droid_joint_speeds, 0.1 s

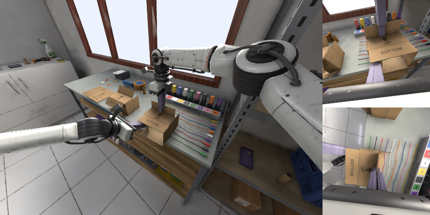R joints 108 1 -120 45 -57 83 -13, 596 -66 123, 0 0 -100, 77 -64 0, 2. L joints 84 45 -102 112 -137 31 46, 549 38 64, 56 -57 -60, -72 -70 0, 0. Torso joints 317. Base. Head -7 38. Camera 154 -10 479, 78 -9 -61, -12 -99 0

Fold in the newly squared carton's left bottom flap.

[0.01, 0.00, 0.00, 0.00, 0.00, 0.00, 0.00, 1.00, -0.08, -0.38, 0.00, -0.32, -0.15, 0.01, 0.16, 1.00, -0.003, 0.000, 0.000, 0.00, 0.00, 0.00]
